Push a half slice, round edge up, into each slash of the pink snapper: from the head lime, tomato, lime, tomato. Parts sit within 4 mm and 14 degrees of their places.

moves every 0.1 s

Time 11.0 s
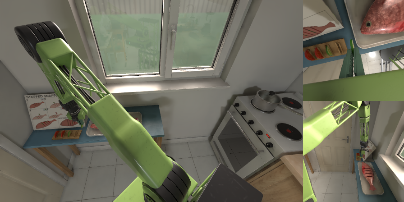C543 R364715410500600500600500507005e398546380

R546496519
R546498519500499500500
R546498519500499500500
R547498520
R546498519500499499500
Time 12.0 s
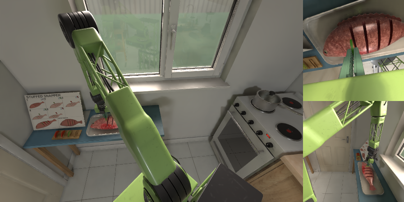C543 R405716427500600500600500510005e424541401

R504506501
hold
hold
hold
hold
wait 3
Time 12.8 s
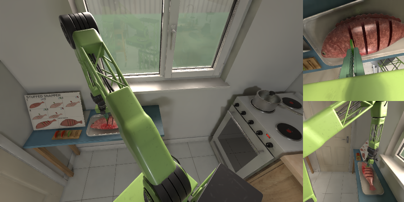C543 R405717427500600500600500510005e424543402

R500505499
R500510499
R499513499500501500500
R500512500
R500512500
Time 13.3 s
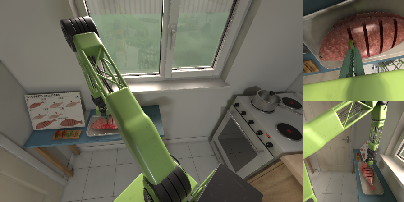C543 R405723427500600500600500509005e422547404

R500511500
R500509500
R500506500
hold
hold
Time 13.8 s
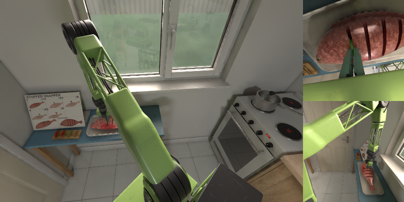C543 R405726427500600500600500509005e421550406

R500500500500500500505
hold
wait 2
R500499500
R500492500
R499483499
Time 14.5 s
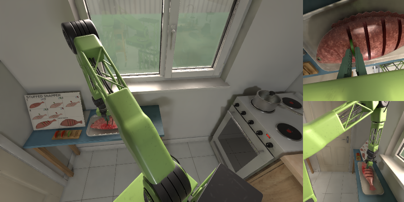C543 R405725427500600500600500509011e422549405

R491475497
R480474494
R465482489
R454493486500501500489
R447500485
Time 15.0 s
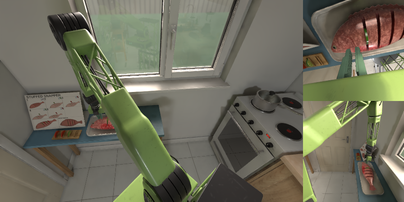C543 R391715423500600500600500508011e416542395

R446503484
R447505483500501500500
R447506483
R447505484500501501500
R446504484500501501500
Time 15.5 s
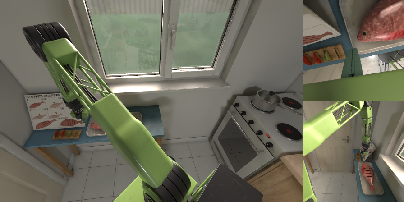C543 R362717414500600500600500507000e399548383

R446505484
R447506484500501500500
R447505484
R448506484500501501500
R451509485
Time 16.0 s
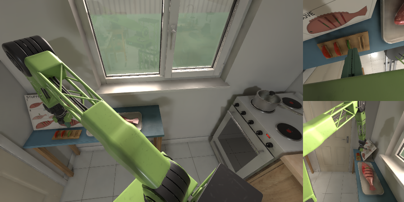C543 R334720406500600500600500505000e383558372

R457511487500501501526
R469513491
R482513495
R492511498
R497508499
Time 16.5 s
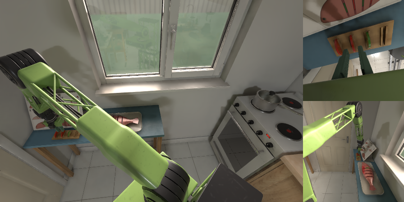C543 R319726401500600500600500504026e375567368

R499504500500500500500
R500501500
hold
hold
hold
R500505500
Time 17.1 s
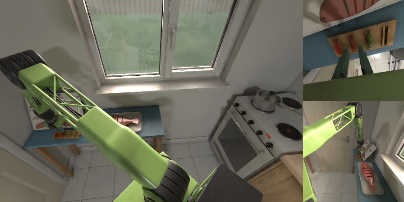C543 R319727401500600500600500504026e375568368

R501510500
R501513500
R500512500
R499509500
R499506500
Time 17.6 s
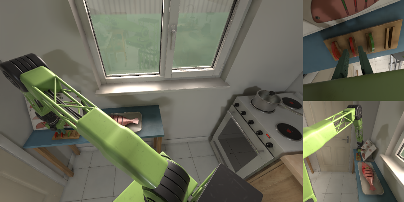C543 R319733401500600500600500504026e373573369

R500503500
hold
R501500500500500500481
hold
R500500500
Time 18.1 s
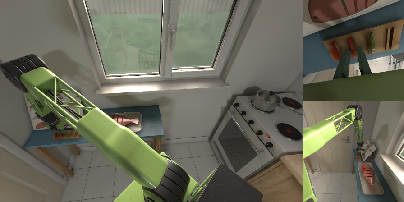C543 R319734401500600500600500504016e373573369

hold
hold
hold
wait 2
R500492500
R501482500
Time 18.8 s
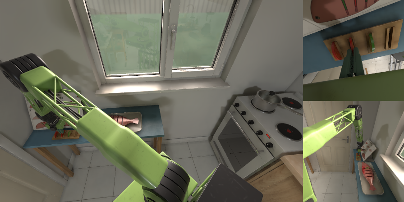C543 R319731401500600500600500504004e374572369

R504470501
R509465503
R525467507500499500500
R540473511
R549482514
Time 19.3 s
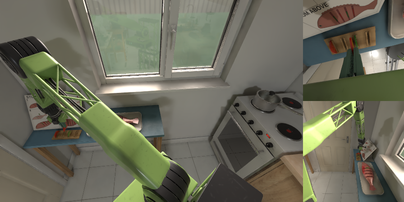C543 R332715405499600500600501505004e383556369

R552491515500499499500
R554497515
R554498515499499500500
R554498515499499500500
R554499516500499499500
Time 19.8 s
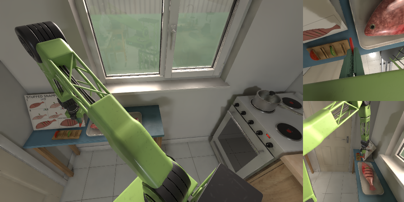C543 R361714413499600500600501507004e397546380

R554498515
R554498515500499500500
R554499515
R553499516500499499500
R553498515500499499500
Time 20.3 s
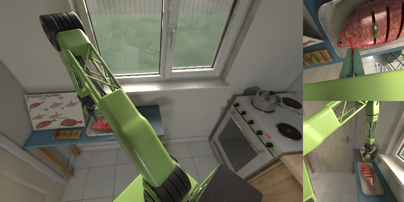C543 R390713421500600500600500509004e414541392

R553498515
R551501514
R546503513
R534506510
R521507506
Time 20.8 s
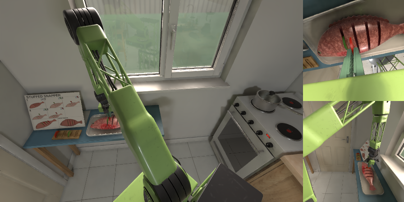C543 R413714427500600500600500509004e429539403

R510508503
R505506501
R502504500
hold
hold
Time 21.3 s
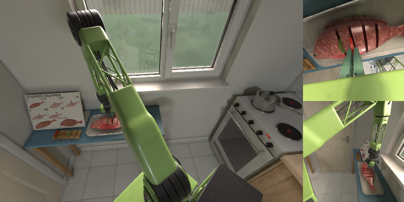C543 R415717428500600500600500509004e430541405

hold
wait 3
R500505501
R501510501
R501512501
R500511500
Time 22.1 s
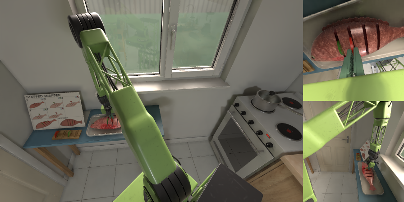C543 R415720428500600500600500509004e429544407

R500512499
R500512500
R500509500
R500505500
hold
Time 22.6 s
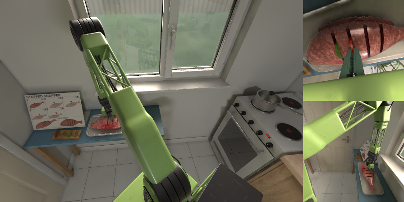C543 R415725428500600500600500509004e428548409

R500501500
hold
hold
R500500500500500500505
hold
hold
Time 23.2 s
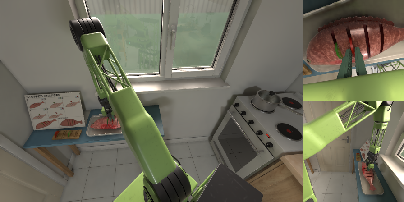C543 R415725428500600500600500509011e428548409

hold
R500499500
R500492500
R498484500
R490477497
R479476493
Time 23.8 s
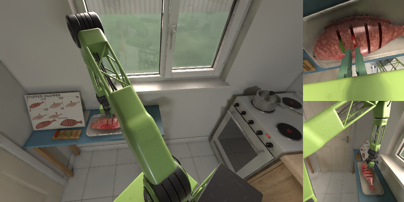C543 R412718427500600500600500509011e428543406

R465484489
R454493486500500500489
R449501484500501500500
R448504483
R449505483500501500500
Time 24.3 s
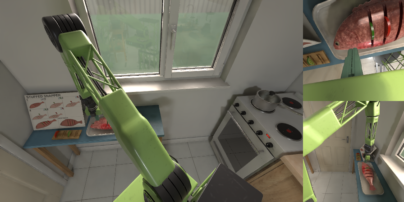C543 R387716419500600500600500508000e414542393

R448505484
R448504484500501501500
R449505483
R449505483500501500500
R449505484500501500500
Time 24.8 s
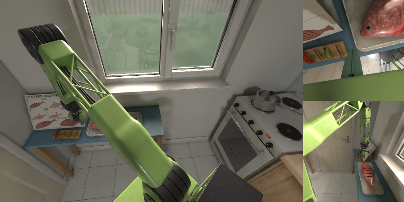C543 R359718410501600500600499506000e397549382

R449505484500501501500
R449506484500501501500
R452509485
R458512486500501500526
R471514491
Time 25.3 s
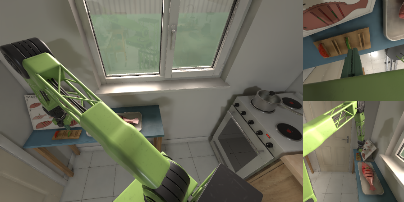C543 R335723402501600500600499504005e383558372

R483513495
R493511498
R497507499
hold
R500501500
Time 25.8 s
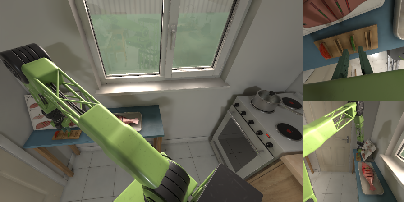C543 R331727402500600500600500504026e379563371

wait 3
R500506501
R501511501
R501515501
R500513500
R500510500
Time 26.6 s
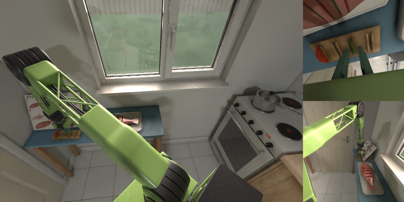C543 R332733402500600500600500504026e378567372

R500507500
R500503500
hold
R500500500500500500481
R500500500
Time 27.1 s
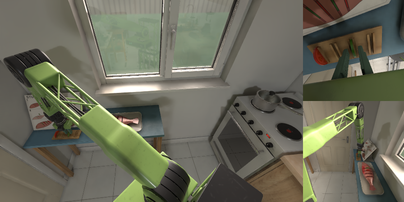C543 R332734402500600500600500504023e377569373

hold
hold
hold
hold
R500492500
R501482500
